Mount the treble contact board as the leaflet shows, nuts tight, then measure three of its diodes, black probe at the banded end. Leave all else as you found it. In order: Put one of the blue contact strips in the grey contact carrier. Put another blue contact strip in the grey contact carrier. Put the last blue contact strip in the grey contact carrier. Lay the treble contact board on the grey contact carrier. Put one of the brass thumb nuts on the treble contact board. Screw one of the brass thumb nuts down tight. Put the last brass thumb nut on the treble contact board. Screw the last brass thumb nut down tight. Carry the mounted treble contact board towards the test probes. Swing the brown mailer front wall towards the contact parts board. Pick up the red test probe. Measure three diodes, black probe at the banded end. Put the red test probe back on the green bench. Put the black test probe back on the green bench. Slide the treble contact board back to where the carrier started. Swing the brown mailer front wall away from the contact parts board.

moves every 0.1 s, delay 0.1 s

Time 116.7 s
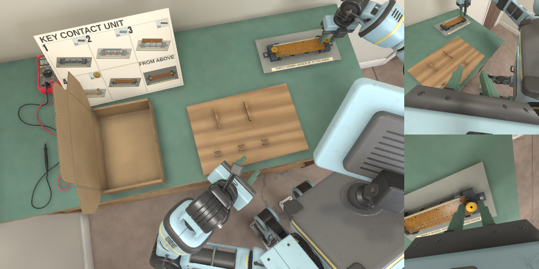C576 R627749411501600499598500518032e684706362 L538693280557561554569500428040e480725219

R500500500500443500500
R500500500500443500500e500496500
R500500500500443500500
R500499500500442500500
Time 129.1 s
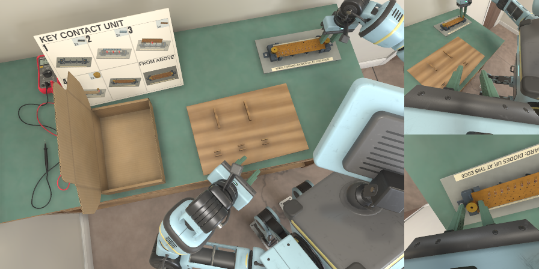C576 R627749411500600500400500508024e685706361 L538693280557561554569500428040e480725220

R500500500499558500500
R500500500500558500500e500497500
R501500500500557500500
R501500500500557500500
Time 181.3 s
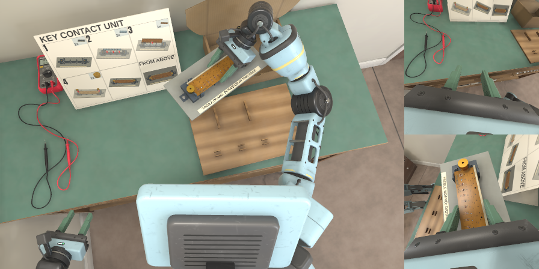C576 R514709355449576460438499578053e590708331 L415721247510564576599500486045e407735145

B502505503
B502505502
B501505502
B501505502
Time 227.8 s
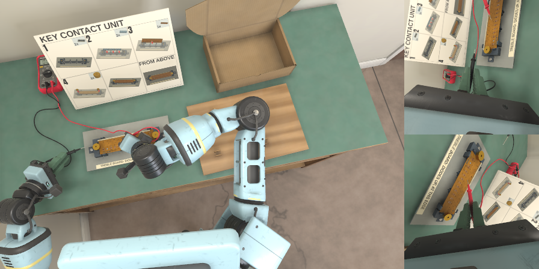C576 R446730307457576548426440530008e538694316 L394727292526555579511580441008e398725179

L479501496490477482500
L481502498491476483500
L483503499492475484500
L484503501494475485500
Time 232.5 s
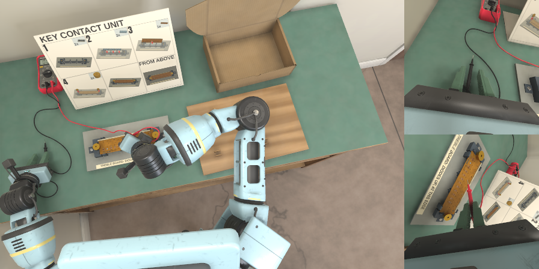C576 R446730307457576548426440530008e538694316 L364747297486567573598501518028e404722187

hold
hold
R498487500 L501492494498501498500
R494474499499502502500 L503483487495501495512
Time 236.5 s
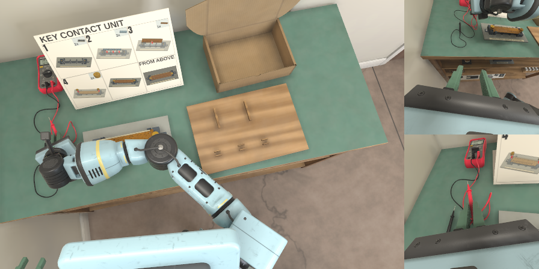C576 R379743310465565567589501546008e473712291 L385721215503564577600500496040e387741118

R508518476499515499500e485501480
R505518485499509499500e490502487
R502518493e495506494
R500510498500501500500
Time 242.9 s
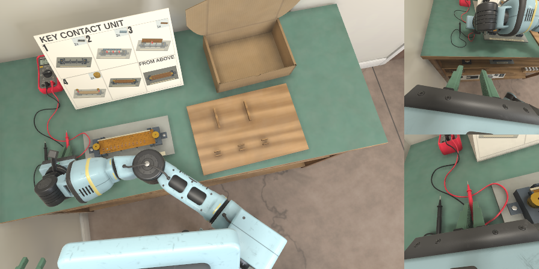C576 R383756303485566573598500520008e466715281 L385721215503564577600500496040e387740118

hold
hold
hold
R500495500
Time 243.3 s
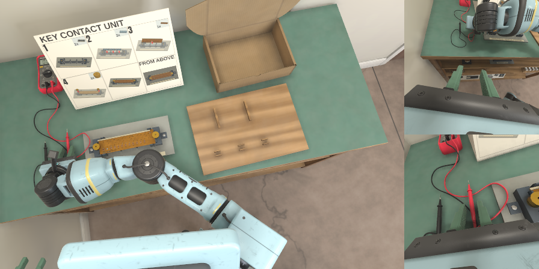C576 R383756303485566573598500520026e466715281 L385721215503564577600500496040e387740118

R500489500
R500480500
R500474500
R500479500
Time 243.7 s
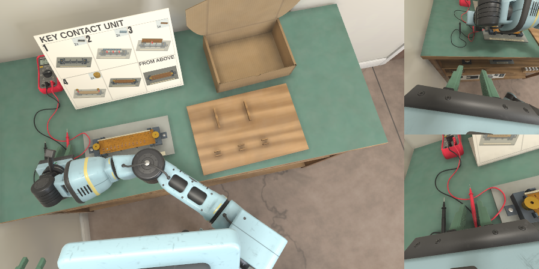C576 R383748303485566573598500520026e466711281 L385721215503564577600500496040e387740118

hold
hold
hold
R503493501499496498500
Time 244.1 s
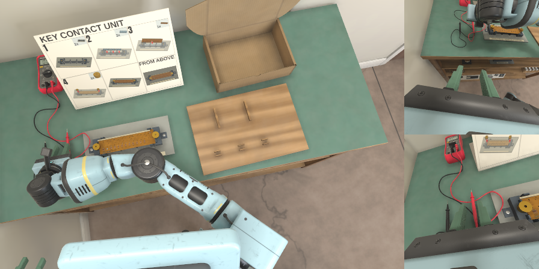C576 R383746303485566573598500520026e466710281 L385722215503564577600500496040e387740118

R507487502497491496540
R512486504495486494540
R515489504494482492540
R519490505493477492533
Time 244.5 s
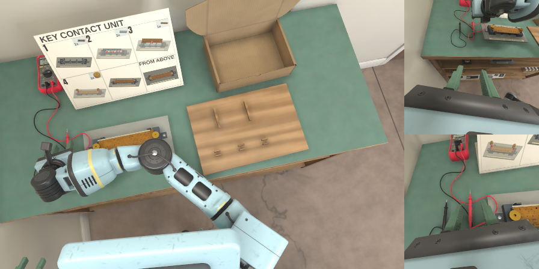C576 R387741304478571567593494536049e471708288 L385721215503564577600500496040e387740118

R523492505492473492500
R527494506493471493500
R530497506494471495500
R535502506494471497500
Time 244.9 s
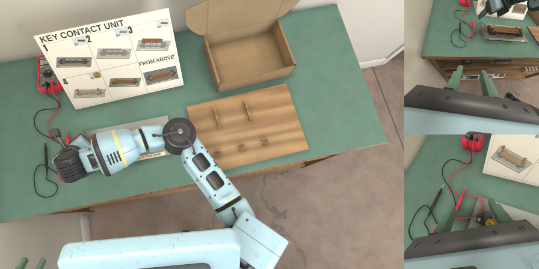C576 R399737306461581544566491575074e492706306 L385721215503564577600500496040e387740118

R539505505493470499500
R541505504494470501500
R543505503495470502500
R541504502496471504500
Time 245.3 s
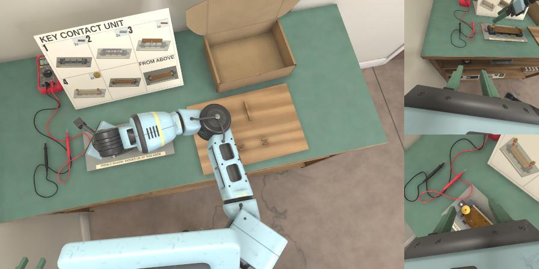C576 R415739308448583520532497595074e513710315 L385721215503564577600500496040e387740118

R539503501497472505500
R534502500499475505500e550503501
R528502500500479505500e539500498
R521503500500484505500
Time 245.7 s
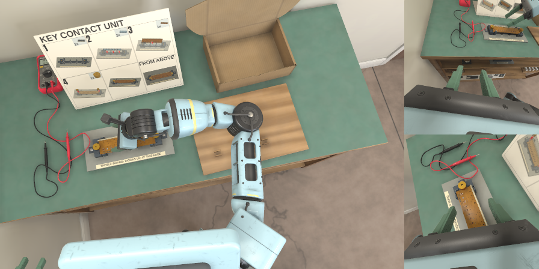C576 R431740309439579495492500600074e537713318 L385722215503564577600500496040e387741118

R514505500499489504500
R507505500
R502501501500499500500
hold
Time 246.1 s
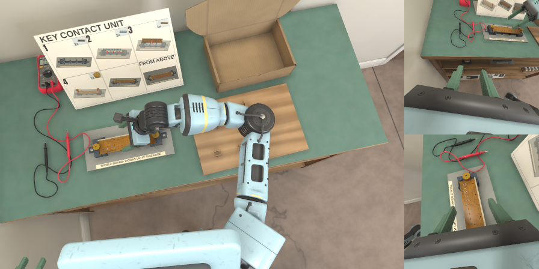C576 R436741309437576486479500598074e547713317 L385722215503564577600500496040e388740118

hold
R500509499500500500495
R499518498
R499522498
R499520498
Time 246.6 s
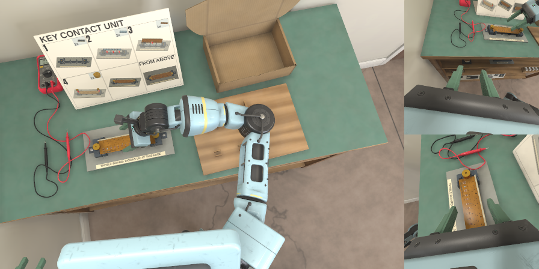C576 R436745308437576486479500598069e547715317 L385721215503564577600500496040e388740118

R500518499
R500515500
R500509500
hold
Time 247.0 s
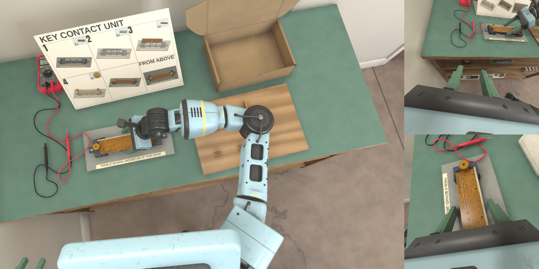C576 R436753308437576486479500598069e547717316 L385721215503564577600500496040e388740118

hold
R500500500500499500460
R500500500500499500460
R500500500500500500460
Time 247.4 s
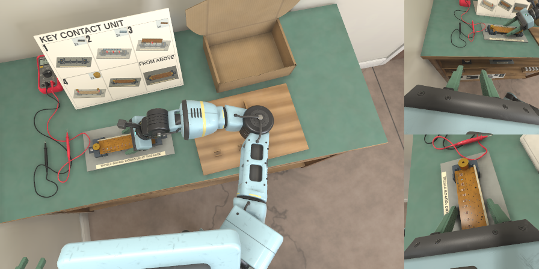C576 R436754308437576486478500598054e547717316 L385721215503564577600500496040e388740118

R500500499500500500490
R500499499500500500490
R500496499500500500490
R501493499
R502490500
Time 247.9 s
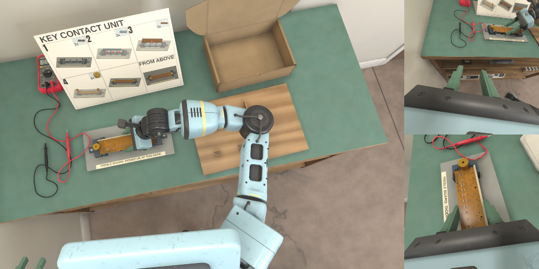C576 R436754308437576486478500598053e547717316 L385722215503564577600500496040e388740118

R505487500
R510485500
R513484500
R514484501500501501500
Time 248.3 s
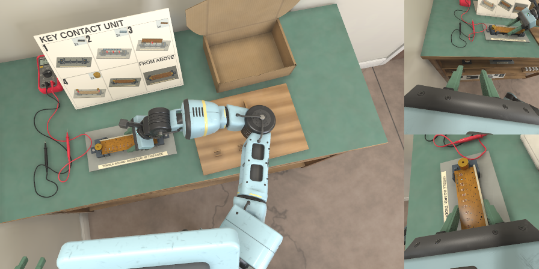C576 R438753308439578486478500597053e549717316 L385722215503564577600500496040e387740118

R516478501
R516476501500500502500
R515476500
R513478499
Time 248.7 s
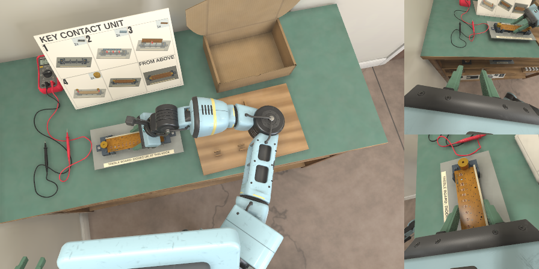C576 R446747308439578486478501598053e556714315 L385722215503564577600500496040e388740118

R512478500
R508482500
hold
hold
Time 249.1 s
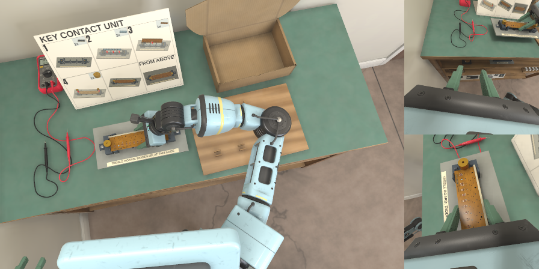C576 R449743309438577486478500598053e559712314 L385722215503564577600500496040e387740118

hold
hold
R501492499500500502500
R501490499
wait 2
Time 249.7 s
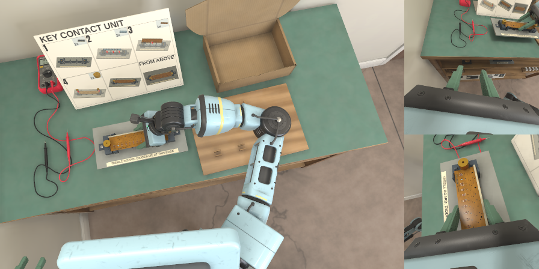C576 R448743309438577486478500598053e559712314 L385722215503564577600500496040e388740118

hold
R505484498500499502500 L504502511500499500460
R509475498500498502500 L508504524
R512467499500497502500 L511506536500499500500
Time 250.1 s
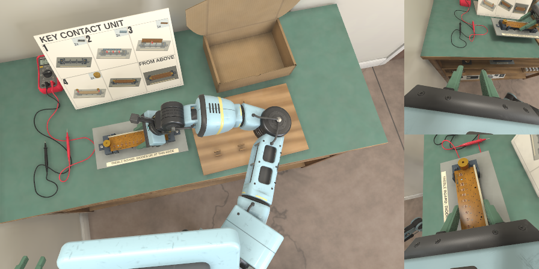C576 R449742308438577485478501597053e559712314 L385722217503564577600500496033e387740120

R513465499500497502500 L512508542500498500500
R513463499500497502500 L514509547500497500500
R514463499500496502500 L514509548
R516463498501496503500 L514509548500498501500
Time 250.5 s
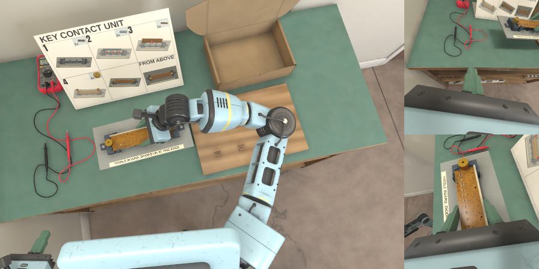C576 R454729308439577481472501596053e562709313 L391726239501565576600499499000e388741141

R518464498501496503500 L514508549500497501500
R520465498500495502500 L515508549500497500500
R521467499500494502500 L514509549500498500500
R522468498500494502500 L514510549500498500500
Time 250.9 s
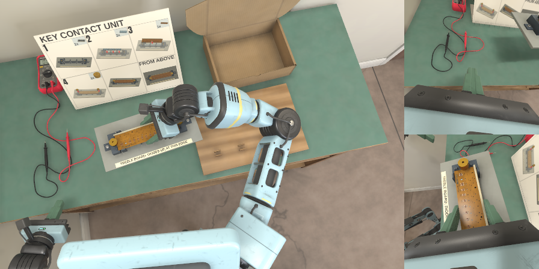C576 R462716308440577477463500593053e565707312 L397730261498565576600500503000e392739159

R523469498500494502500 L514509548500497500500
R524469497500494502500 L514510546
R524470498500494502500 L514512543501498501500
R524471498500493502500 L513515538
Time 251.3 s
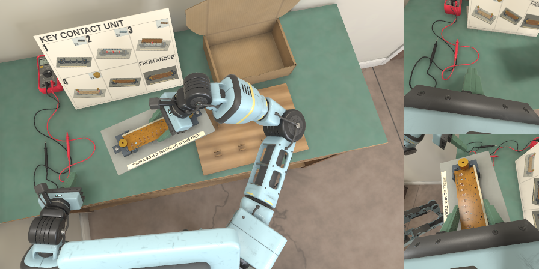C576 R470707307442577471455499589053e567705311 L402734280497566575600499505000e398737172

R522473498500494502500 L513517534500499500500
R519476498500495502500 L512518530500499500500
R515481499500496502500 L512518526
R508487499 L511520523
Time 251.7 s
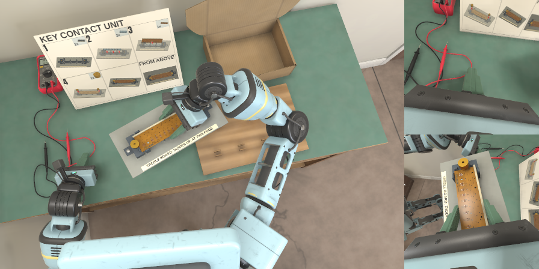C576 R480698307445576466446498584053e569704311 L407742296495566575600500507000e406736184

R503491499 L511520522
L510518519
R502493499499500501500 L509515516
L505508509
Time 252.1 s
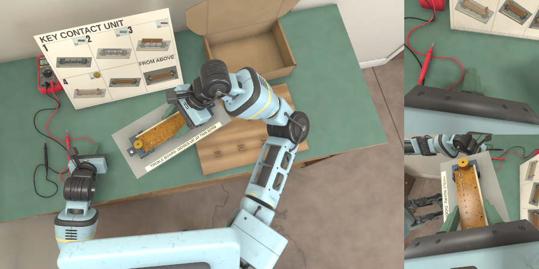C576 R481697307445576465445498583053e569704310 L412751307495566575600500507000e413736191

hold
L500499498
hold
hold
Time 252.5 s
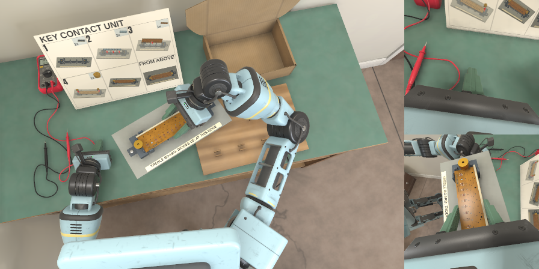C576 R481697307445576465445499583053e569704310 L413753309495566575600500507000e416736193

hold
hold
L500498498
hold
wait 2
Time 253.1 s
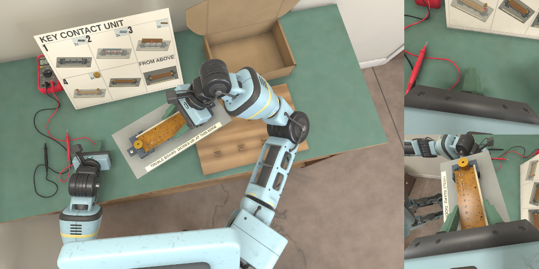C576 R481697307445576465445499583053e569704310 L413753309495566575600500507000e415736193

L501500499
L501502499
L501504499
L500505499
L500505499
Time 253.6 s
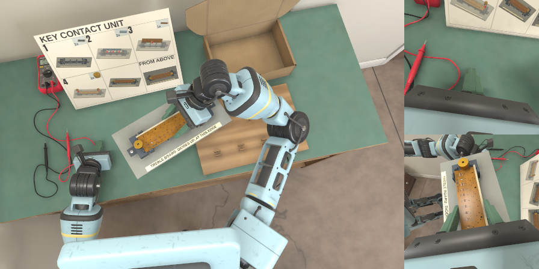C576 R481697307445576465445499583053e569704310 L414754309495566575600500507000e416736192

L500504499
L500504499
L500505498
L500499499
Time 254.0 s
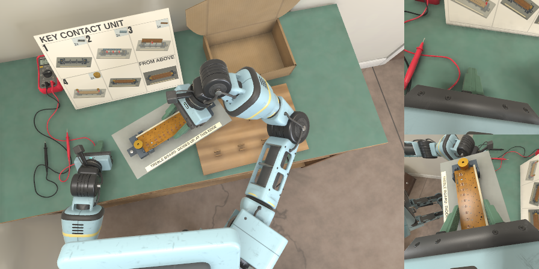C576 R481697307445576465445499583053e569704310 L413756309495565576600500507000e416738192

hold
hold
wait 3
L497499497
L493498496
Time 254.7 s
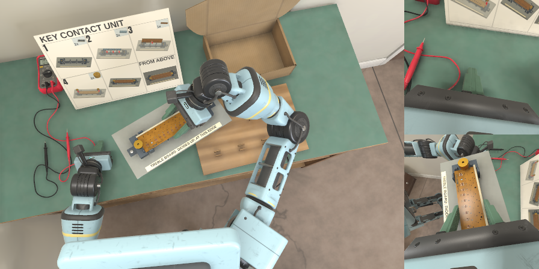C576 R481697307445576465445499583053e569704310 L413756309495566575600500507000e416737192

L488498496
L485499496
L484499496
L484499496
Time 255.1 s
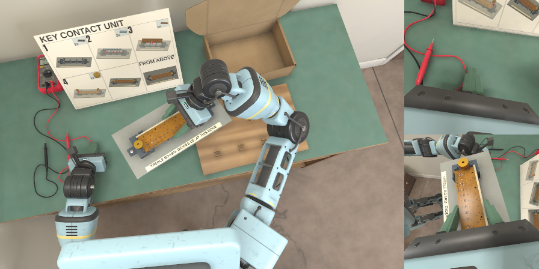C576 R481697307445576465445499583053e569704310 L407756308495566575600500507000e413737191

L485499496
L486499496
L489499496
L492498497
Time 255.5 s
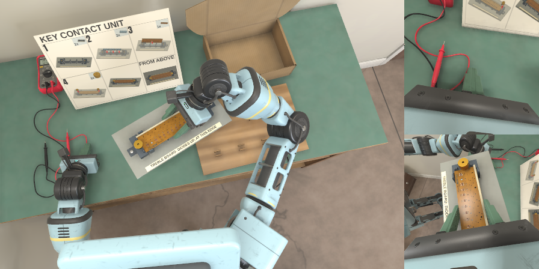C576 R481697307445576465445499583053e569704310 L401756306495566575600500507000e412736189

L498495499
L502491499
L504481499
L503475499
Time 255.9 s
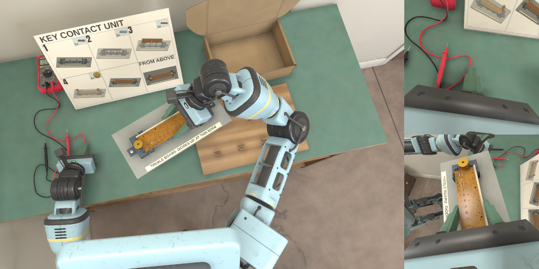C576 R481697307445576465445499583053e569704310 L401753306495566575600500507000e411735190

L503481500
hold
hold
hold
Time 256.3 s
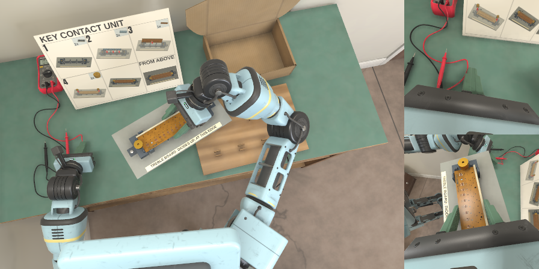C576 R481697307445576465445499583053e569704310 L401747306495566575600500507000e411731191

hold
hold
L488498500500498500500
L476497501500496500500
L470497502501495500500
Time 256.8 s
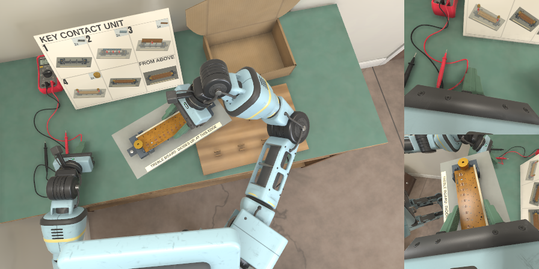C576 R481697307445576465445499583053e569704310 L399747307494566575600500508000e411731191

L470498502501495500500
L469498502500495500500
L473500502500496500500
L482506501
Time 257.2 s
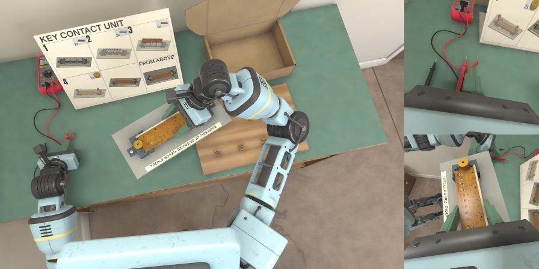C576 R481697307445576465445499583053e569704310 L384747308488566574599499516000e412723194

L493512500
L499508499
hold
hold
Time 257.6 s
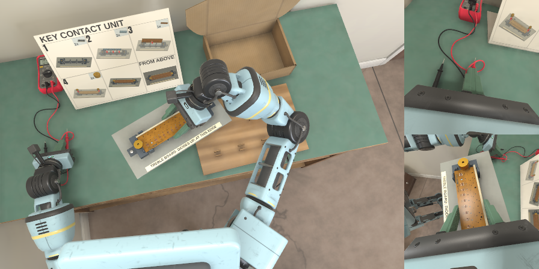C576 R481697307445576465445499583053e569704310 L381750308487565574598500517000e413724195

L509498498
L517496497500501501500
L521495497
L521494497500501500500
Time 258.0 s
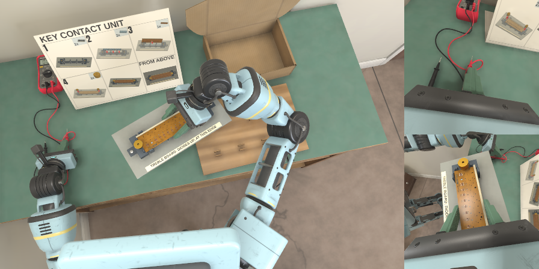C576 R481697307445576465445499583053e569704310 L384750308487565574599500517000e412726193

L522495497500502500500
L523495497500503500500
L523495498500503500500
L524494497501502500500
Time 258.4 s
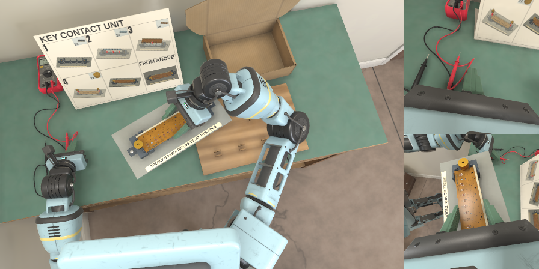C576 R481697307445576465445499583053e569704310 L395747307489565575599501513000e411729191

L526494497501503500500
L524495497500503500500e504508500
L524495498501503500500e504507501
L522495498
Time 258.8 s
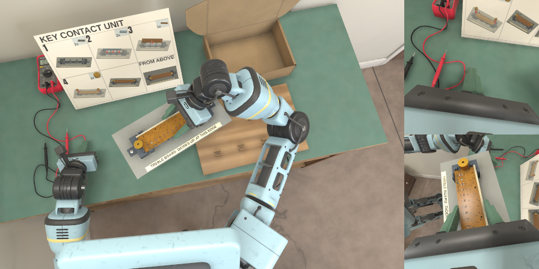C576 R481697307445576465445499583053e569704310 L406745307492565576600501510000e412733191

L513497498500501500500
hold
hold
hold
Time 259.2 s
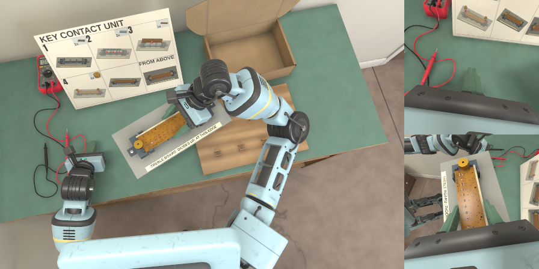C576 R481697307445576465445499583053e569704310 L411745307493565576600501508000e412733191

hold
L489498499
L478498500
L472499501
L471499501500500499500
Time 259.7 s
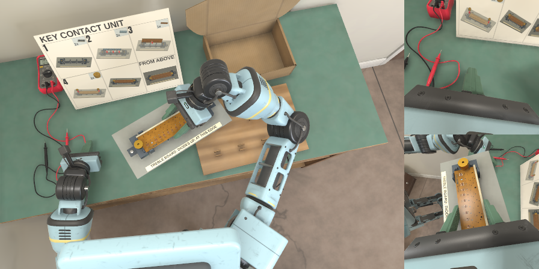C576 R481697307445576465445499583053e569704310 L406744307493565576600501508000e411731191

L470498501
L470498501500499500500
L470498501
L472499501
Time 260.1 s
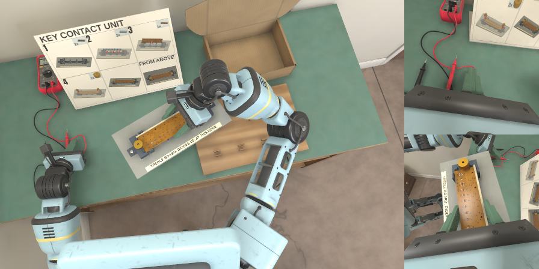C576 R481697307445576465445499583053e569704310 L393744308494565576600500509000e411726192

L478504500
L484509500
L493513500
L499514499
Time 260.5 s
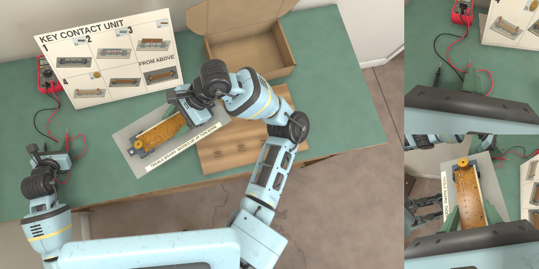C576 R481697307445576465445499583053e569704310 L382747308493565576600500509000e412722195

L500509499
hold
hold
hold
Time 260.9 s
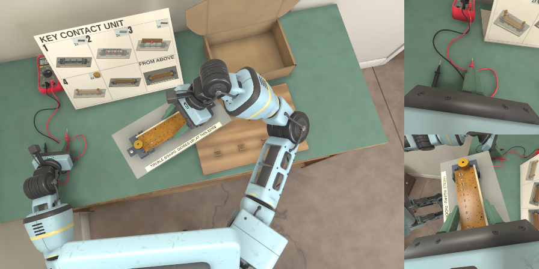C576 R481697307445576465445499583053e569704310 L382751309493565576600500509000e413723195

L500500498
L500502498
L500503499
L500503499
L501502499
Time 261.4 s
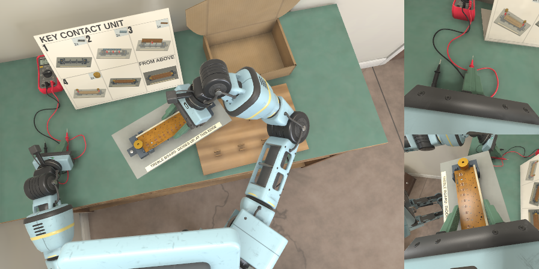C576 R481697307445576465445499583053e569704310 L382752308493565576600500509000e413724195

hold
L500500499
L500501499
hold
